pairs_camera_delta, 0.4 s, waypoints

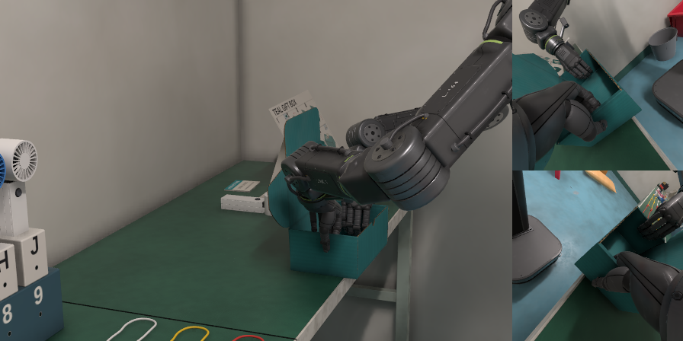R 234 126 1758, 7 91 41, -28 42 -87, 1, tips 14 48 102, 17 61 104, 3 61 104, -10 62 102, -23 63 92. L 138 142 1553, 1 97 25, -39 23 -89, 10, tips 12 -26 101, 17 -47 101, 4 -51 101, -10 -57 102, -23 -58 92. Base. Camera 1369, -1 -97 -24

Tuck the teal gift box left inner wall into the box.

R: position x=+1 y=+8 z=+2 rotation rx=+0.4 ry=-0.2 rz=-0.6 grip=-1 thumb thumb_x=+6 thumb_y=+32 thumb_z=-24 index index_x=+0 index_y=-16 index_z=-3 middle middle_x=+0 middle_y=-3 middle_z=-1 ring ring_x=+0 ring_y=-1 ring_z=+0 little little_x=+0 little_y=+0 little_z=+0 | L: position x=+0 y=+15 z=+0 rotation rx=-0.3 ry=+0.4 rz=-0.4 grip=-9 thumb thumb_x=+5 thumb_y=-28 thumb_z=-13 index index_x=+0 index_y=+6 index_z=-3 middle middle_x=+0 middle_y=+0 middle_z=+0 ring ring_x=+0 ring_y=+0 ring_z=+0 little little_x=+0 little_y=+0 little_z=+0 | base forward=+0 left=+0 turn_left=+0.0
